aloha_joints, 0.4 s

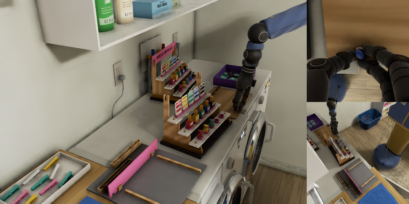R joints 105 58 -124 102 -60 -1 -135, 767 -455 37, 15 4 -99, -4 -100 -4, 5, tips 0 -14 177, 15 18 179, -15 9 178. Torso joints 737. Camera 431 815 720, 48 -75 -46, -85 -53 -4
[1.827, 1.015, -2.157, 1.781, -1.048, -0.023, -2.362, 0.03, 0.000, -0.014, 0.177, 0.015, 0.018, 0.179, -0.015, 0.009, 0.178, 0.737]

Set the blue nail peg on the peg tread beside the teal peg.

[1.847, 1.000, -2.130, 1.805, -1.093, -0.021, -2.257, 0.00, 0.000, -0.010, 0.176, 0.015, 0.013, 0.177, -0.015, 0.010, 0.177, 0.737]
